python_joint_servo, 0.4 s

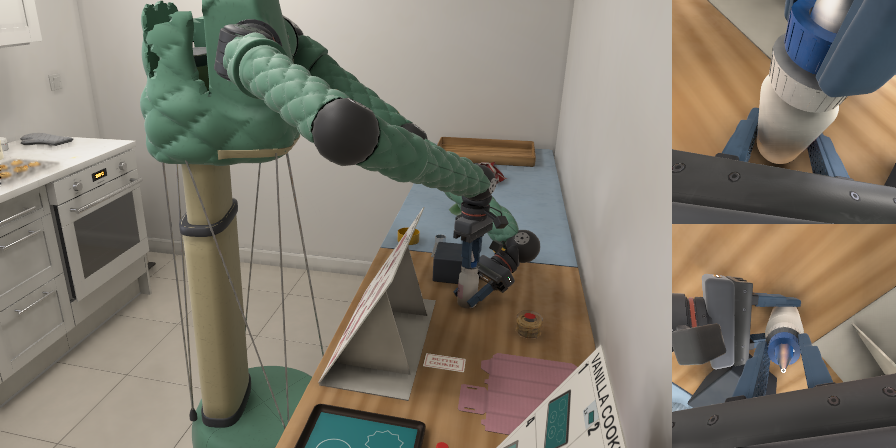R joints 76 61 -105 111 -108 67 -87, 658 -351 130, 0 0 -100, -62 -79 0, 32. L joints 55 -12 -86 38 -63 84 -111, 650 -353 26, -74 -43 -52, -50 87 0, 49. Torso joints 932. Base. Camera 440 -1715 774, -9 92 -37, 100 9 -2
right.servo_j([1.319, 1.062, -1.830, 1.938, -1.884, 1.173, -1.519])
right.gripper.move(0.032)
left.servo_j([0.953, -0.205, -1.499, 0.663, -1.099, 1.473, -1.931])
left.gripper.move(0.049)
torso.move(0.932)
base.move(0.000, 0.000, 0.000)

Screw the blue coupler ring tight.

right.servo_j([1.266, 1.067, -1.766, 1.941, -1.909, 1.199, -0.682])
right.gripper.move(0.022)
left.servo_j([0.952, -0.203, -1.499, 0.666, -1.100, 1.471, -1.931])
left.gripper.move(0.039)
